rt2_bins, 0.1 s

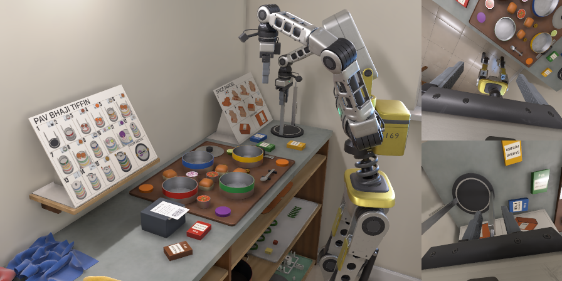R 313 -591 193, 0 0 -100, 39 92 0, 40. L 389 110 508, 0 0 -100, 0 -100 0, 110. Base. Camera 346 1722 928, 13 -91 -38, -99 -14 0

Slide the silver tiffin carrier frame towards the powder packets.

0 128 128 128 128 128 128 254 128 128 128 128 128 128 0 128 128 128
